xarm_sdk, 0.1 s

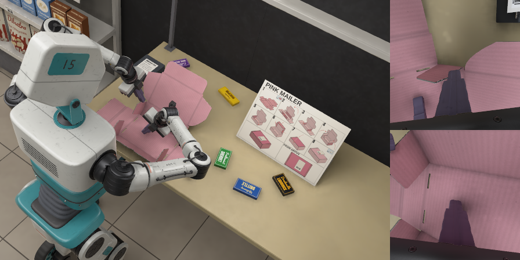R 474 22 16, 2 50 -86, 10 -86 -50, 0. L 551 116 97, 32 -12 -94, 95 8 31, 0. Base. Camera -507 -813 1635, 55 32 -77, 62 -78 11
right.set_servo_cartesian([473.5, 22.3, 16.2, -150.0, -4.0, 4.4])
right.set_gripper_position(0)
left.set_servo_cartesian([550.9, 115.9, 97.0, 161.6, 7.9, 92.0])
left.set_gripper_position(0)
base.move(0.0, 0.0, 0.0)

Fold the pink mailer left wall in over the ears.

right.set_servo_cartesian([474.1, 20.5, 2.7, -150.9, -3.9, 4.4])
left.set_servo_cartesian([528.8, 114.6, 89.9, 159.9, 7.4, 91.8])
left.set_gripper_position(2)
base.move(0.0, -0.1, 0.0)
